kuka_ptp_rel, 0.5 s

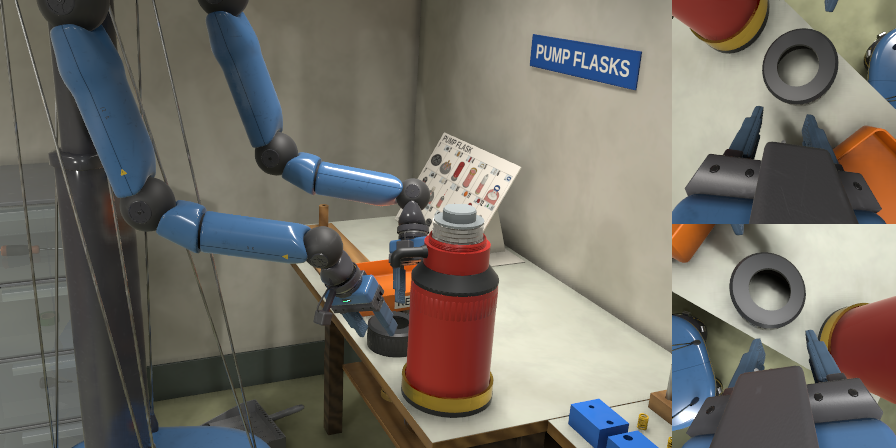R joints -22 10 74 21 -58 -75, 532 38 67, 31 45 -84, 95 -8 31, 57. L joints 13 13 71 33 -78 -118, 546 206 67, 23 -49 -84, -95 8 -31, 55. Torso joints 737. Base. Camera 1029 -1181 735, -41 85 -33, 90 44 2

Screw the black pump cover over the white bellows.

R: PTP_REL {A1 -1.13, A2 2.14, A3 -8.48, A4 1.07, A5 6.32, A6 -1.53}
L: PTP_REL {A1 -0.63, A2 1.19, A3 -7.27, A4 0.84, A5 5.43, A6 -2.92}
